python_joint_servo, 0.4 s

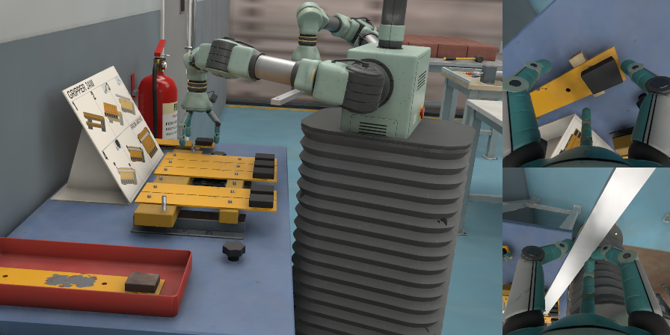R joints 112 63 -88 132 -110 123 28, 340 -282 184, 0 0 -100, -100 0 0, 21, tips 0 -30 147, 9 10 142, -7 10 142. L joints 97 0 -108 55 134 -94 101, 599 -16 41, 0 0 -100, -94 -35 -1, 113, tips 0 65 147, 56 -32 147, -56 -32 147. Torso joints 288. Base. Camera -247 1578 516, 36 -88 -30, -92 -39 5
right.servo_j([1.960, 1.099, -1.537, 2.299, -1.929, 2.146, 0.490])
right.gripper.move(0.021)
right.move_thumb(0.000, -0.030, 0.147)
right.move_index(0.009, 0.010, 0.142)
right.move_middle(-0.007, 0.010, 0.142)
left.servo_j([1.689, -0.004, -1.893, 0.965, 2.340, -1.644, 1.771])
left.gripper.move(0.113)
left.move_thumb(0.000, 0.065, 0.147)
left.move_index(0.056, -0.032, 0.147)
left.move_middle(-0.056, -0.032, 0.147)
torso.move(0.288)
base.move(0.000, 0.000, 0.000)

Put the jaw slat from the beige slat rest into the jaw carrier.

right.servo_j([1.964, 1.098, -1.534, 2.298, -1.927, 2.149, 0.489])
right.gripper.move(0.005)
right.move_thumb(0.000, 0.006, 0.127)
right.move_index(0.009, -0.013, 0.135)
right.move_middle(-0.007, -0.013, 0.135)
left.servo_j([1.683, 0.002, -1.890, 0.973, 2.330, -1.631, 1.768])
left.gripper.move(0.109)
left.move_thumb(0.000, 0.063, 0.147)
left.move_index(0.053, -0.030, 0.147)
left.move_middle(-0.052, -0.030, 0.147)
